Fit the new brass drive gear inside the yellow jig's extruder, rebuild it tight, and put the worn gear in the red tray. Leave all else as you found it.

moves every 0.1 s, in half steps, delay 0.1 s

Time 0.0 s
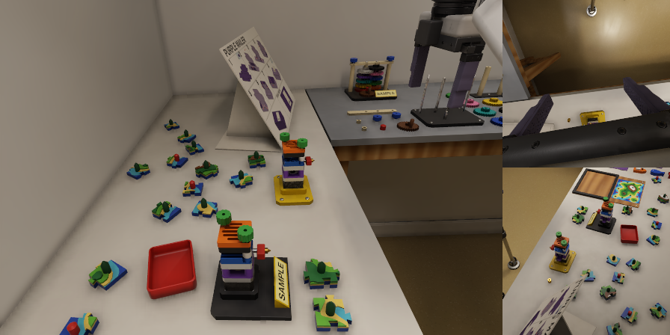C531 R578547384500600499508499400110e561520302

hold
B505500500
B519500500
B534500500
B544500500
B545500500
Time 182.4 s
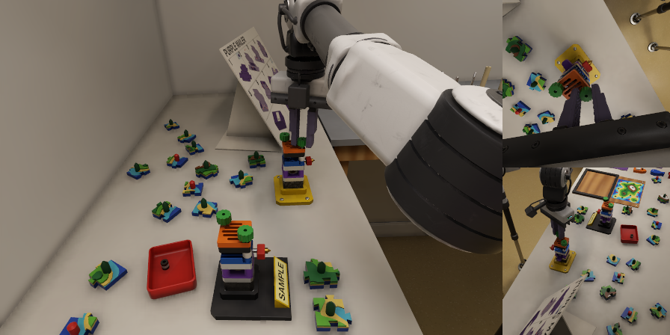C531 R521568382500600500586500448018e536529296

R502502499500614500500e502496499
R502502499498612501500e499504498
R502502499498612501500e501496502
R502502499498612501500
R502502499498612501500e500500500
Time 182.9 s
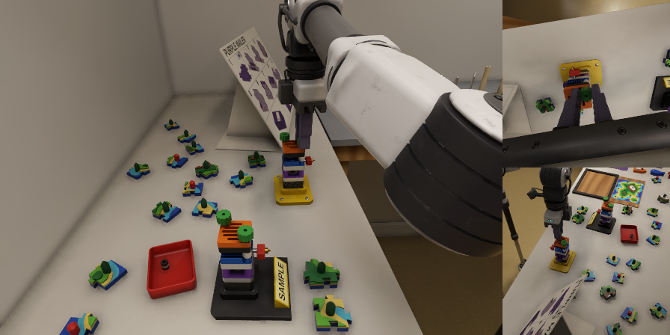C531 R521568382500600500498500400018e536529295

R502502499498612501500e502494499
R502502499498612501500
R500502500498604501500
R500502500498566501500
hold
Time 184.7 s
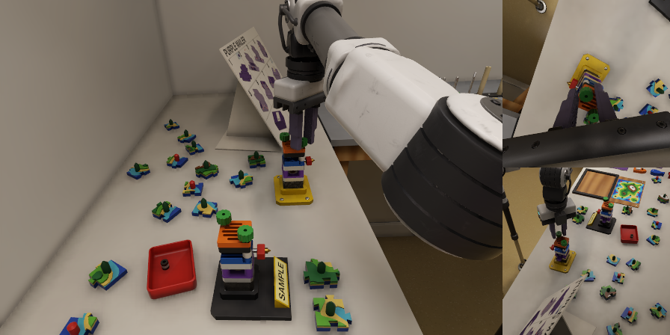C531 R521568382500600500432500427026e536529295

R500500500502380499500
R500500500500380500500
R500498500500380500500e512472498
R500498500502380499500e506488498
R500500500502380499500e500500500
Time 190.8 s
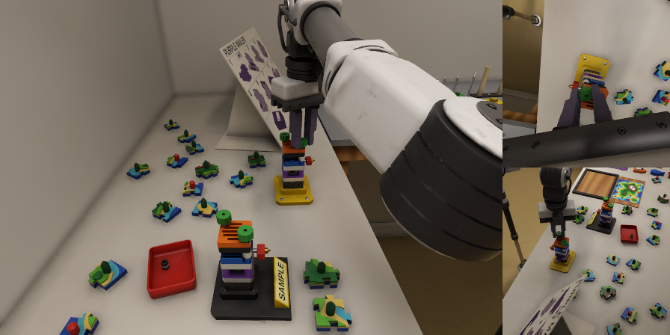C531 R521568382500600500413500450018e536531296

R502500499500384500500
R500500500502380499500
R498500501501380497500e516460497
R498500501501380497500e513466500
R500500500500380500500e504490499
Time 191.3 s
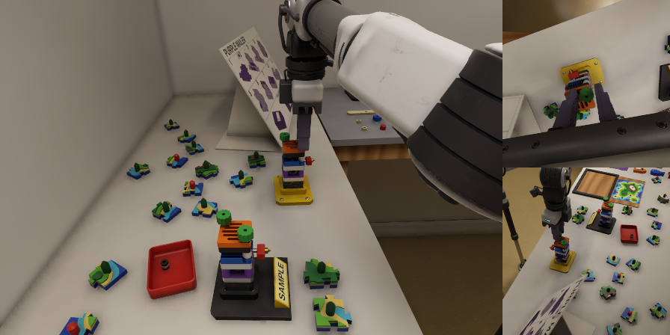C531 R521568382500600500504500400026e539522295

R502500499500380500500
R500500500502380499500e499502498
R500498500502380499500e499502498
R500500500502380499500e497508499
R500500500500380500500e502498499
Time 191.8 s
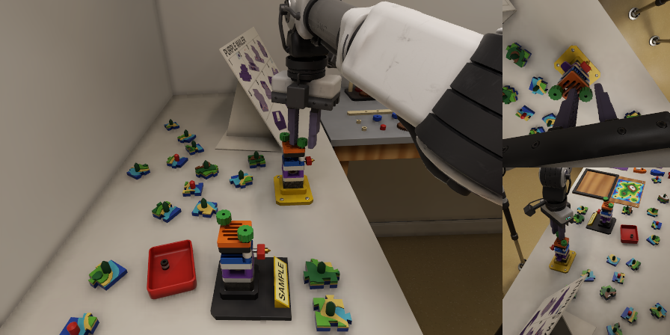C531 R521568382500600500592500460026e540520295

R500500500500380500500e498504501
R500500500502380499500e500498500
R500502500502380499500e497506499
R499500498500380500500
R500500500502382499500e500500500
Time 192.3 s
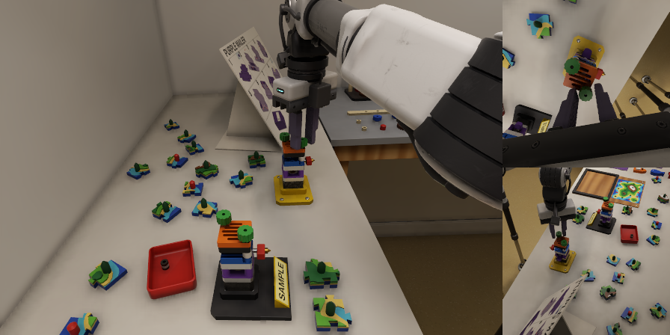C531 R521568382500600500576500565026e539520295

R500500500502380499500e500500500
R500500500501380497500e496508501
R500500500500380500500e500500500
R500500500500380500500e498504501
R500500500500380500500e501498502
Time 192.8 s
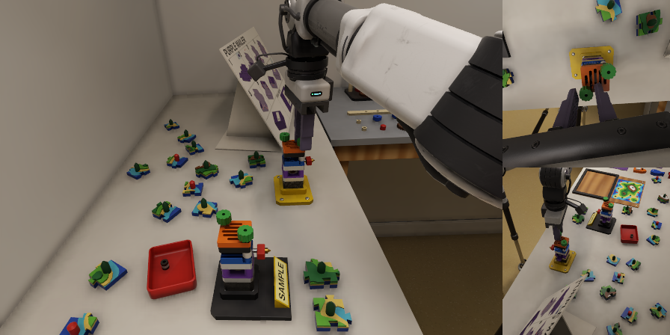C531 R521568382500600500474500597026e540520295

R500500500502382499500e502496499
R500500500502390499500e500500500
R500500500500430500500
R500500500500474500500
hold
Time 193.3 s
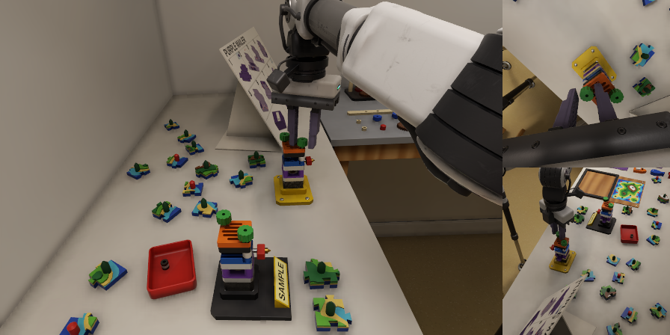C531 R521568382500600500410500543026e540520295

R500500500
R500500500500502500474
R500500500500506500500
R500500500500516500500
R500500500500556500500
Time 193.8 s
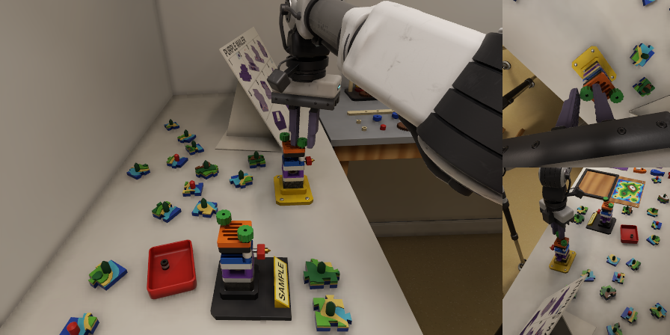C531 R521568382499600500411499545019e540520294

R502500499498598501500e485536505
R502500499498616501500
R502500499498620501500
R500500500498622501500
R500500500498620501500e496508501
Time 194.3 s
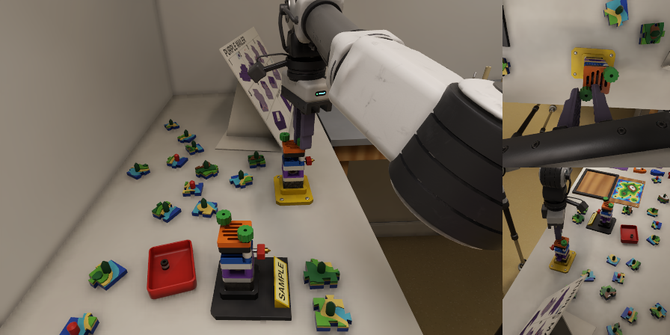C531 R521568382500600500483500599018e537527295

R502500499498620501500
R502500499498620501500e502496499
R502500499498620501500e503492501
R500500500498620501500
R500500500498620501500e501496502
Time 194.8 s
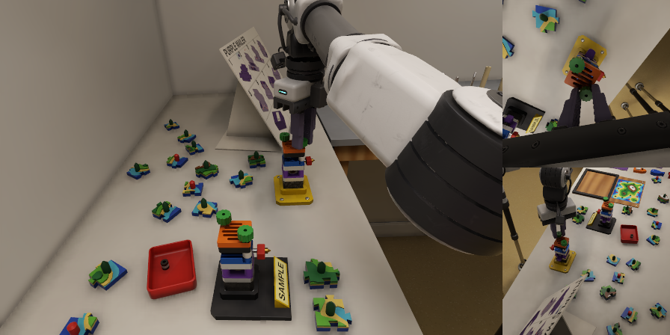C531 R521568382500600500581500558018e536529295

R500500500498620501500
R502500499499620503500e500500500
R500500500499620503500e502494499
R502500499499620503500
R500500500499620503500e502496499
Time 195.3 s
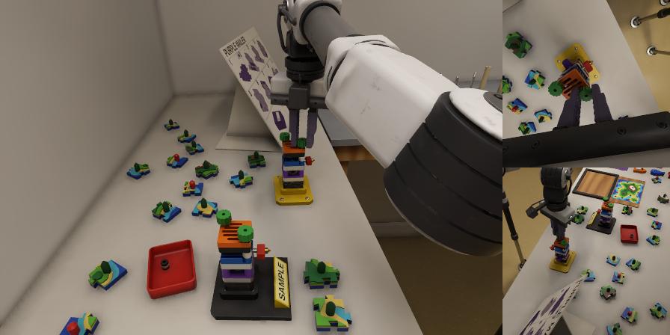C531 R521568382500600500588500452018e536529295

R502500499499620503500e502496499
R502500499499620503500e498504501
R502500499498620501500e501496497
R502500499500620500500
R502500499498620501500e502494499
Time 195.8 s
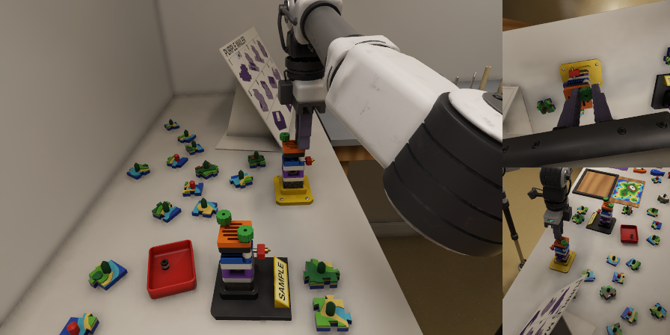C531 R521568382500600500495500400018e536529296

R502500499498620501500e502494499
R502500499498620501500
R502500499498612501500
R502500499498570501500
hold
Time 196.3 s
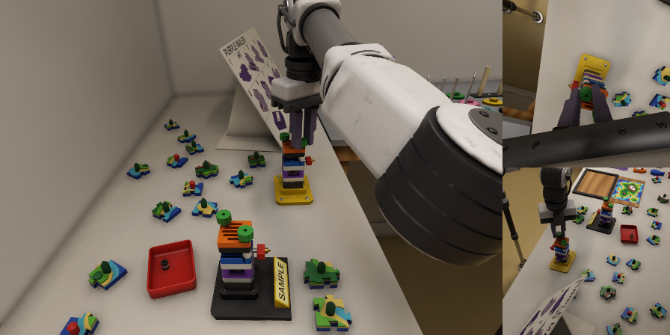C531 R521568382500600500411500455018e535532296

R502500499500504500500
hold
hold
R502500499500494500510
R502500499500482500508
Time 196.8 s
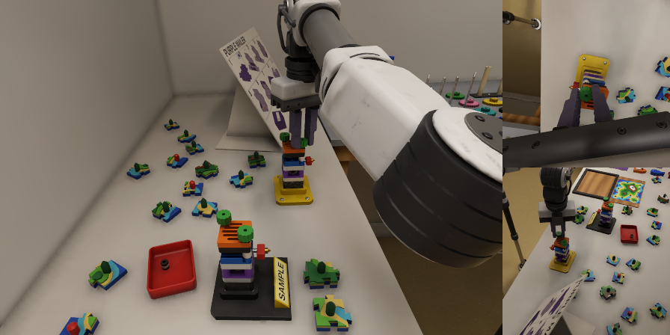C531 R521568382500600500409500459018e535533296

R502500499500442500500
R502500499500402500500
R500500500500382500500
R498500501502380499500
R498500501502380499500
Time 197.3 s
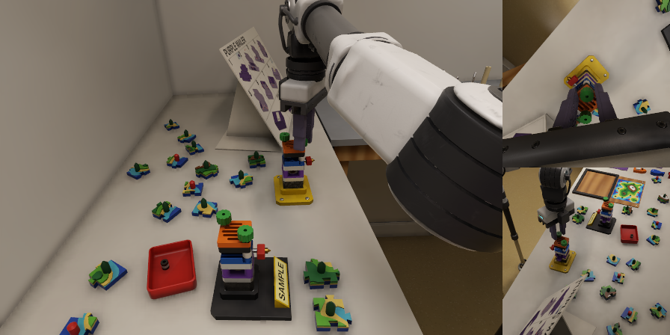C531 R521568382500600500460500408026e536528295

R500500500502380499500
R500500500500380500500
R500500500499382498500e506486500
R500498500502382499500
R500500500502380499500e499502498
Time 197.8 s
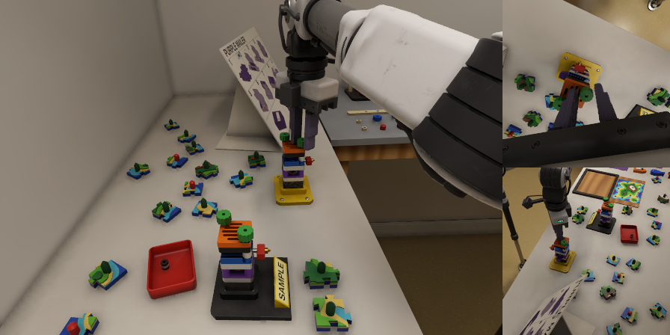C531 R521568382500600500565500424026e539521295

R500500500502380499500e499500498
R500500500502380499500e496508501
R499500498500380500500
R500500500502380499500e498506501
R500500500502380499500e498502501
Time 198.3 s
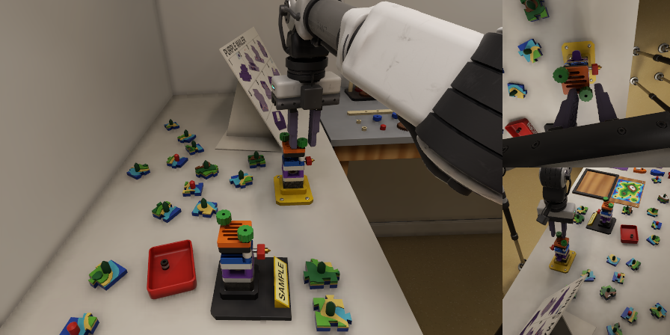C531 R521568382500600500597500526026e540520295

R500502500501380497500e498502501
R500500500499380498500e501496502
R501500502500382500500e499502503
R500500500500382500500e500500500
R500500500502380499500e499504498
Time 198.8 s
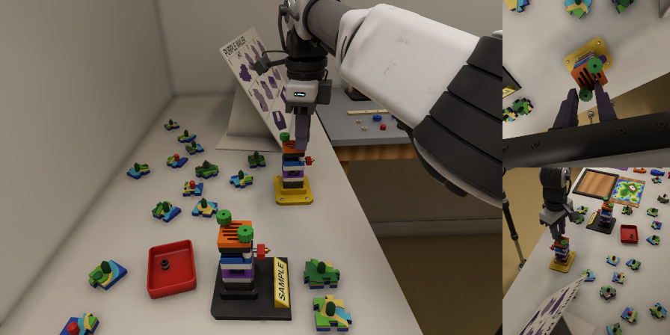C531 R521568382500600500519500598026e539520295

R500500500502380499500e501500497
R500500500500380500500e503494501
R500500500500380500500e501498502
R500500500502388499500
R500500500502430499500
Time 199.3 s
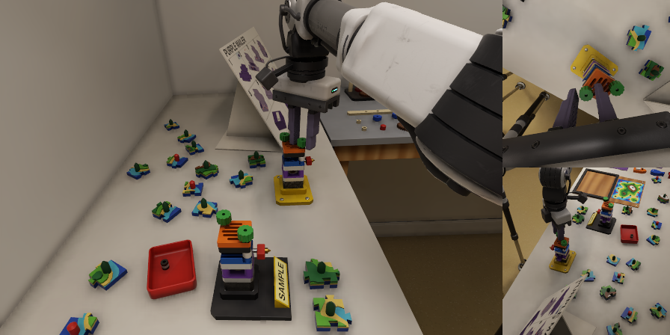C531 R521569382500600500420500560026e540520295

R500498500500474500500
hold
hold
R500500500500506500474
R500500500500518500500
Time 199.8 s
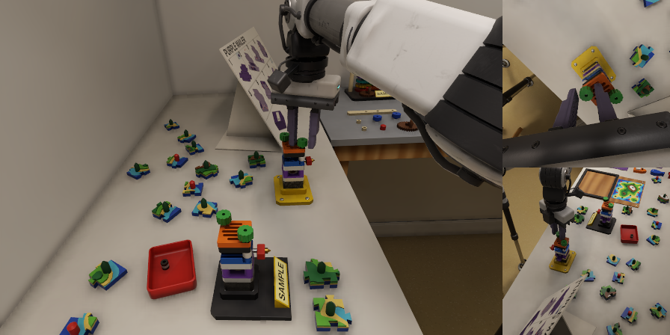C531 R521568382500600500409500542026e541518295

R500500500500558500500e488526502
R500500500498598501500
R500500500498616501500
R500500500498618501500
R500500500498618501500
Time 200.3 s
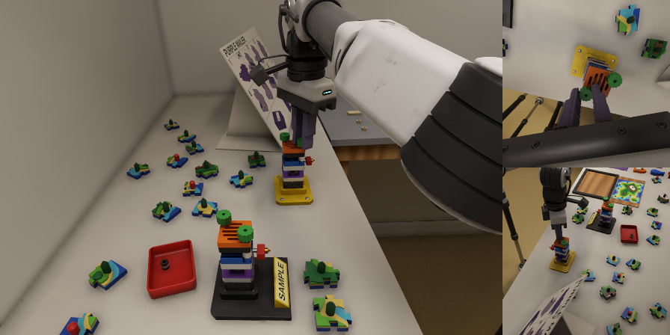C531 R521568382500600500462500592018e538524295

R500500500498620501500
R500500500500620500500e497508499
R500500500500620500500
R500500500499620503500e501498497
R500500500499620503500e502496499
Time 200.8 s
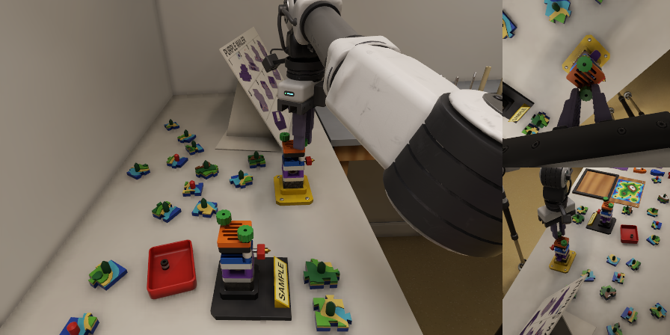C531 R521568382500600500566500575018e536529296

R500500500498620501500
R500500500498620501500e501496502
R500500500499620503500
R500500500499620503500e502494499
R500500500498620501500e502494499
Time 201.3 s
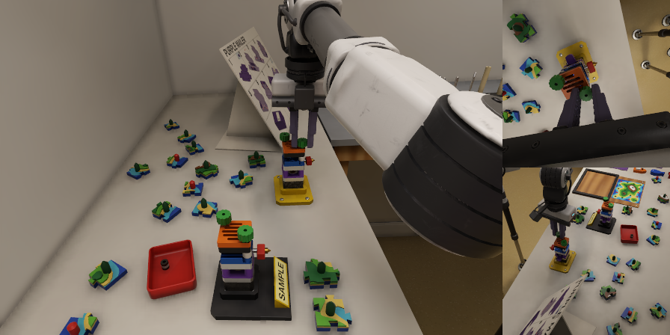C531 R521568382500600500596500473018e536530296

R500500500498620501500
R503500501499620503500e501498497
R502500499501620502500
R502500499500620500500e500500500
R502500499498620501500e502494499
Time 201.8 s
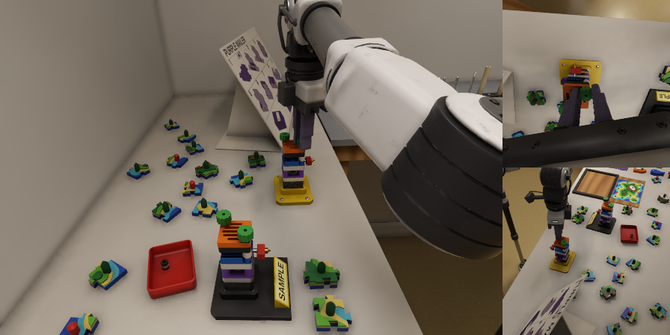C531 R521568382500600500517500401018e536530296

R502500499498620501500e500498500
R502500499498620501500e503492497
R502500499498620501500
R502500499498612501500
R502500499498570501500
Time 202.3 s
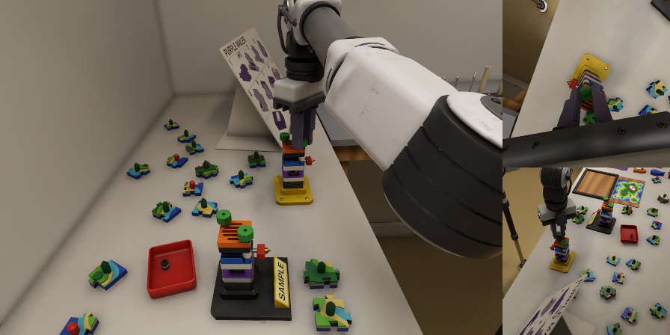C531 R521568382500600500419500441018e536530296

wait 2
R502500499500500500500
hold
R502500499500498500510
R502500499500494500508
R502500499500482500500
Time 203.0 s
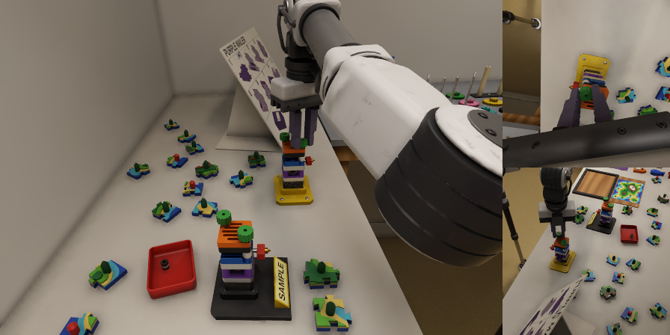C531 R521568382500600500409500459018e535532296

R502500499500444500500
R500500500500402500500e511468494
R499500498500382500500
R499500498500380500500
R500500500502382499500
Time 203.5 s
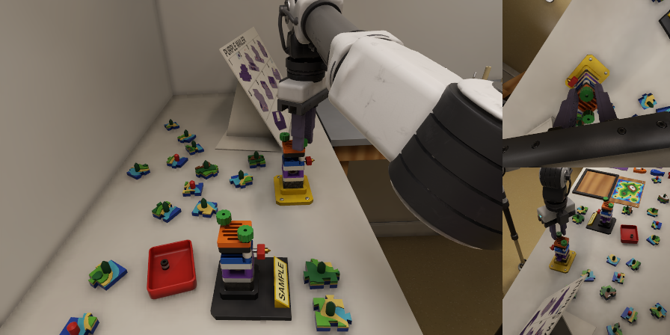C531 R521568382500600500450500413026e537526295

R499500503502380499500
R500500500501380497500e505486503
R500500500501380497500
R500500500502380499500e500500500
R500498500500380500500e500500500
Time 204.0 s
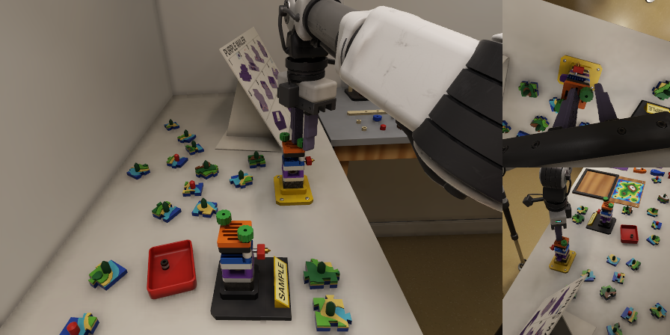C531 R521569382500600500556500417026e540520295

R500500500500382500500e496508501
R500500500500380500500e500500500
R500502500502380499500e498504501
R500500500502380499500e501500497
R500500500502380499500e502498499
